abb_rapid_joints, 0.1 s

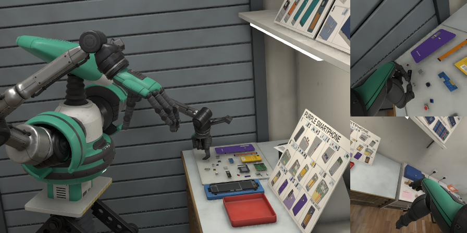R joints 20 118 20 94 -65 83 -167, 415 -413 1301, 0 0 -100, 100 0 0, 96, tips 15 -12 123, 21 106 124, 4 106 125, -13 107 122, -28 104 102. L joints 84 95 -96 117 55 -98 133, 328 525 877, 1 0 -100, 31 -95 1, 3, tips 18 -34 106, 18 -58 108, 6 -45 64, -10 -42 57, -22 -42 52. Torso joints 256. Base. Camera 797 -1554 1650, -26 93 -27, 96 25 -9
T_ROB_R: MoveAbsJ [20.0,117.6,20.4,94.0,-65.0,83.4,-167.0], vmax, fine, tool0;
T_ROB_R: g_MoveTo 96.0;
T_ROB_R: Set_thumb [14.9,-12.0,123.1];
T_ROB_R: Set_index [21.1,105.6,124.2];
T_ROB_R: Set_middle [3.9,106.3,125.3];
T_ROB_R: Set_ring [-12.5,106.7,121.6];
T_ROB_R: Set_little [-28.1,104.4,102.2];
T_ROB_L: MoveAbsJ [83.9,95.3,-96.0,116.8,55.0,-97.7,133.2], vmax, fine, tool0;
T_ROB_L: g_MoveTo 2.7;
T_ROB_L: Set_thumb [17.6,-33.5,106.4];
T_ROB_L: Set_index [18.5,-57.7,107.6];
T_ROB_L: Set_middle [6.3,-44.7,64.3];
T_ROB_L: Set_ring [-10.4,-41.8,57.2];
T_ROB_L: Set_little [-21.7,-41.7,51.9];
Set_torso [255.8];
Set_base [0.0,0.0,0.0];

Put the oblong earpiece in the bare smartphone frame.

T_ROB_R: MoveAbsJ [20.1,117.6,20.4,94.0,-65.1,83.4,-167.0], vmax, fine, tool0;
T_ROB_L: MoveAbsJ [84.1,96.4,-95.3,118.5,53.8,-97.0,129.9], vmax, fine, tool0;
T_ROB_L: g_MoveTo 0.0;
T_ROB_L: Set_thumb [17.7,-35.9,104.7];
T_ROB_L: Set_index [19.3,-53.7,105.3];
T_ROB_L: Set_middle [6.3,-44.7,64.1];
T_ROB_L: Set_ring [-10.1,-41.7,57.3];
T_ROB_L: Set_little [-21.1,-41.0,52.4];
